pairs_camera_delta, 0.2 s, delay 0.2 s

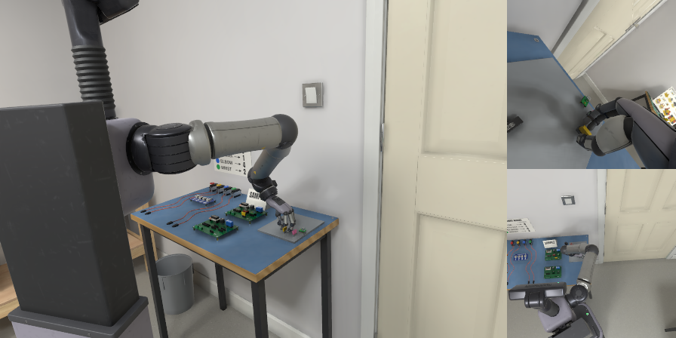R 109 200 1065, 8 96 25, 75 11 -65, 15, tips 12 26 104, 20 53 105, 5 53 106, -8 34 55. Base. Camera 495, -7 -97 -25

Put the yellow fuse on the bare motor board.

position x=+0 y=+0 z=+0 grip=-11 thumb thumb_x=+0 thumb_y=+6 thumb_z=+0 index index_x=+0 index_y=-5 index_z=+0 middle middle_x=+0 middle_y=-7 middle_z=-1 ring ring_x=+0 ring_y=+0 ring_z=+1 | base forward=+0 left=+0 turn_left=+0.0
